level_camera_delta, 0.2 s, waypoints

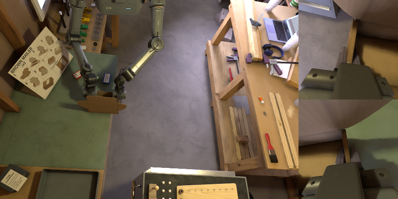R -240 1342 574, -10 83 -54, -99 -11 1, 17. L -28 1354 589, -2 85 -53, -100 -1 1, 13. Base. Camera 2238, 13 89 43, 99 -15 0

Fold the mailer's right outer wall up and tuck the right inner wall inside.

R500509500500501502492 L503501500498500499493 B500500500
